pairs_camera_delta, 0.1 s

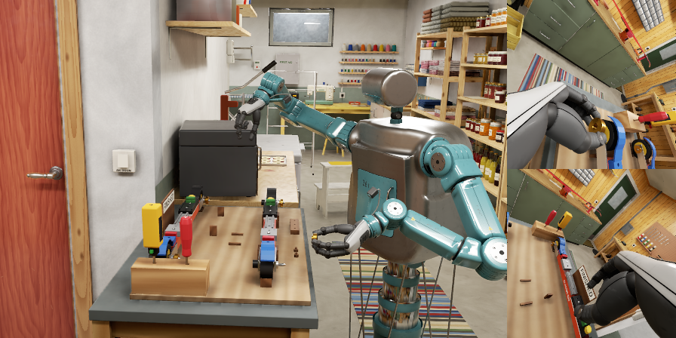R -27 -114 1842, -14 99 10, -75 -4 -67, 21, tips 15 21 125, 15 72 125, 6 44 74. L 169 185 1409, -98 1 22, 15 -67 73, 20, tips 15 -28 124, 24 -64 125, 6 -63 125. Base. Camera 1495, 1 -98 -21

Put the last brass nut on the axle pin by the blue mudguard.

R: position x=+0 y=+0 z=+0 grip=-1 thumb thumb_x=+0 thumb_y=+0 thumb_z=+0 index index_x=+0 index_y=+1 index_z=+0 middle middle_x=+0 middle_y=+0 middle_z=+0 | L: position x=+1 y=+22 z=+4 rotation rx=+6.6 ry=-6.4 rz=+0.6 grip=-15 thumb thumb_x=+1 thumb_y=-14 thumb_z=-4 index index_x=-1 index_y=+7 index_z=-2 middle middle_x=+0 middle_y=+5 middle_z=-2 | base forward=+0 left=+0 turn_left=+0.0
